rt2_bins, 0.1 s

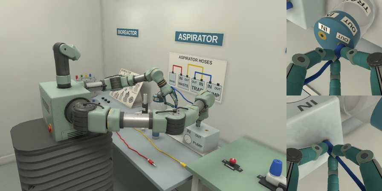R 708 -258 147, 40 47 -79, 57 54 61, 11, tips 0 -20 147, 8 1 145, -12 4 146. L 707 -63 189, 41 -42 -81, -58 56 -59, 11, tips 0 21 147, 10 -2 144, -10 -3 144. Base. Camera -219 -1017 679, 54 78 -31, 82 -57 2

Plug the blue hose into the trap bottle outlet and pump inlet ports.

0 127 127 130 128 128 128 226 128 128 128 147 137 134 113 134 133 127 129 129 128 128 128 224 128 128 128 145 122 135 111 123 134 128 128 128
